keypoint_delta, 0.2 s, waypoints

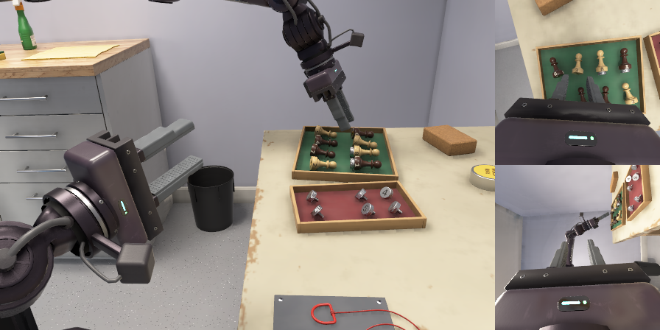R -79 169 411, 61 -16 78, 10 99 13, 38. L 195 286 803, 43 89 -14, -39 4 -92, 35. Camera 350, -2 43 90, 100 5 0

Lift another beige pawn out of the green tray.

R500500500500500501500500501 L505508498501500501501501501
